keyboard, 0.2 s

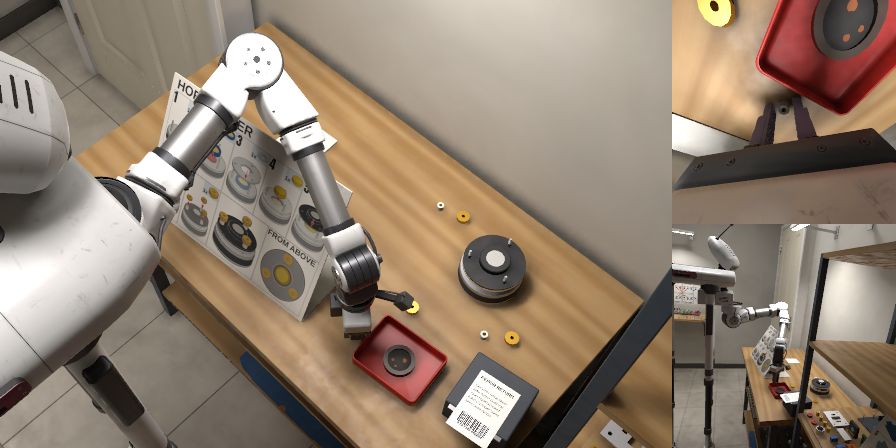R 16 1383 624, 0 100 0, 6 0 -100, 25. Base. Camera 2195, -1 85 52, 100 1 0

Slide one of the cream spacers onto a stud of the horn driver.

> x16
